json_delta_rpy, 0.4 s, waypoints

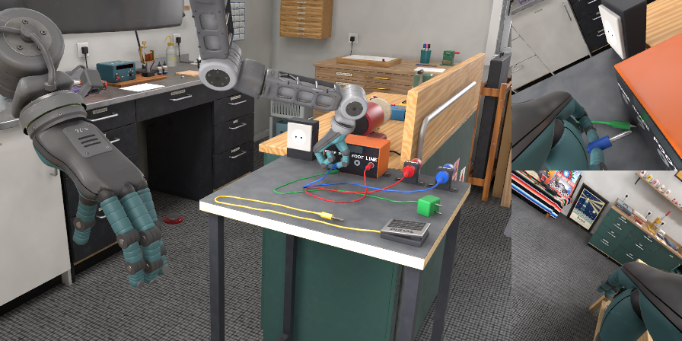R 359 -288 248, 0 0 -100, 100 0 0, 96, tips 15 -12 123, 21 106 124, 4 106 125, -13 107 122. L 148 668 30, 23 20 -95, 96 10 26, 2, tips 18 -34 106, 19 -56 108, 7 -45 63, -10 -43 56. Base. Camera 760 -609 508, -54 78 -33, 82 58 1

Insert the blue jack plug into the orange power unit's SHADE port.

{"right": {"position": {"x": 0.0, "y": -0.1, "z": 0.0}}, "left": {"position": {"x": -1.4, "y": 3.6, "z": -0.4}, "rotation": {"roll": 0.4, "pitch": -0.2, "yaw": 1.2}, "grip": 0.00, "thumb": {"thumb_x": 1.2, "thumb_y": -11.0, "thumb_z": -5.9}, "index": {"index_x": 2.4, "index_y": 16.0, "index_z": -11.0}, "middle": {"middle_x": 0.0, "middle_y": -0.1, "middle_z": 0.0}, "ring": {"ring_x": 0.0, "ring_y": 0.4, "ring_z": -0.5}}}
